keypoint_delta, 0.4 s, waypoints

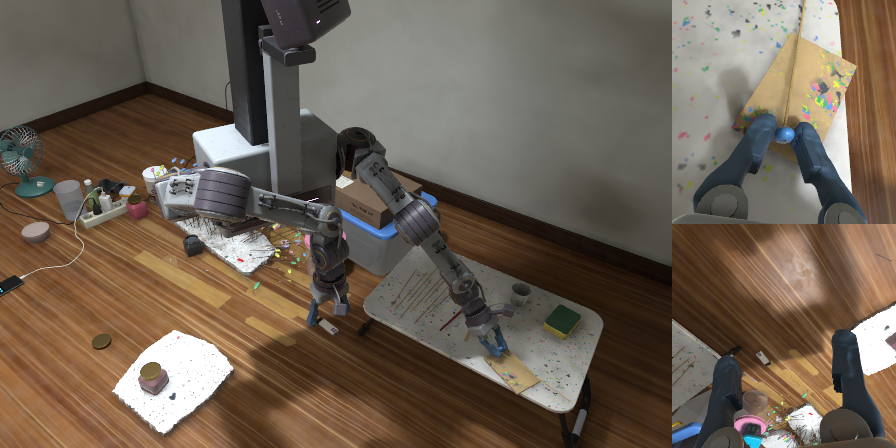R 0 813 758, 0 100 0, -87 0 -50, 72. L 441 1014 830, 54 71 -45, -70 9 -71, 13. Base. Camera 1306, 1 60 80, 100 -2 0

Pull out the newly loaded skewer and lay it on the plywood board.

L500504500503500503497500497 B500500500
